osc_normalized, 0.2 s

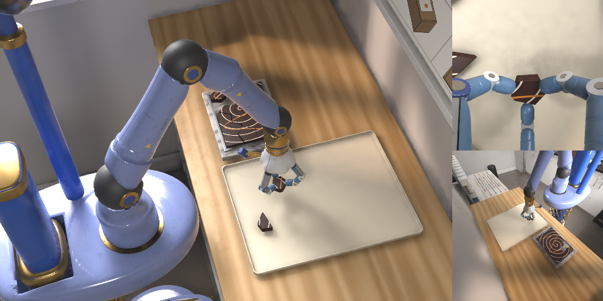R 460 59 890, 0 0 -100, 85 53 0, 33, tips 0 -25 132, 22 12 132, -21 12 132. Base. Camera 118 -1040 2428, 12 63 -77, 96 -28 -8

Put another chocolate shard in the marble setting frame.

[-0.027, 0.272, 0.054, 0.001, -0.002, 0.323, 0.74, 0.000, 0.000, 0.000, 0.000, 0.000, 0.000, 0.004, -0.006, 0.000, 0.000, 0.000, 0.000]
